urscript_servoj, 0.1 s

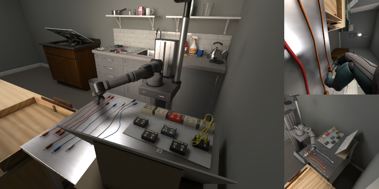R joints -16 79 -69 60 17 82 46, 464 -240 102, -63 -1 -78, 1 -100 0, 3, tips 14 27 91, 15 49 92, 5 36 62. Torso joints 547. Base. Camera 1099 419 621, -77 -40 -49, -47 88 1
servoj([-0.2798, 1.3761, -1.2097, 1.0551, 0.3026, 1.4295, 0.7961])
rq_move(245)
set_thumb([0.014, 0.027, 0.091])
set_index([0.015, 0.049, 0.092])
set_middle([0.005, 0.036, 0.062])
set_torso([0.547])
set_base([0.000, 0.000, 0.0000])

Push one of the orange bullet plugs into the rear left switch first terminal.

servoj([-0.2806, 1.3784, -1.2066, 1.0563, 0.3043, 1.4280, 0.7962])
rq_move(255)
set_thumb([0.015, 0.031, 0.088])
set_index([0.016, 0.045, 0.089])
set_middle([0.005, 0.037, 0.062])
set_base([0.000, 0.000, 0.0001])
